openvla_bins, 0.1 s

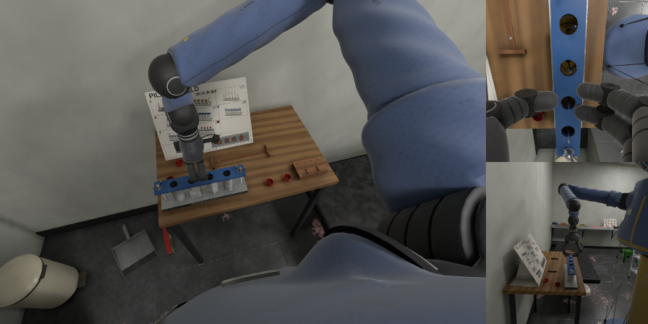R -153 27 746, 1 59 81, 18 80 -58, 20, tips 0 -22 159, 15 21 160, -15 20 160. Head -22 53. Camera 784, 0 -59 -81

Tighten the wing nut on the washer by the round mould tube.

110 131 125 128 117 112 34 128 128 128 128 128 128 128 128 128 128 128
